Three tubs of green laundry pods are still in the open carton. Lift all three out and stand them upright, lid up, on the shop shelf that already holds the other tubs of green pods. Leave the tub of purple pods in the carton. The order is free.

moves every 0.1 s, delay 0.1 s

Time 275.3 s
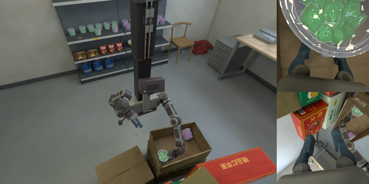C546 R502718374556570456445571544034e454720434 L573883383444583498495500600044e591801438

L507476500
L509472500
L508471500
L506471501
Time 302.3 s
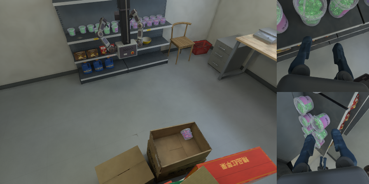C546 R464718860444570544555571455034e511720800 L378733826510572569599500485044e367726742

hold
hold
hold
hold
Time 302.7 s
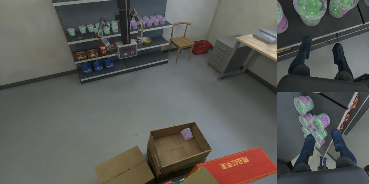C546 R464718860444570544555571455034e511720800 L378733826510572569599500485044e367726742

done
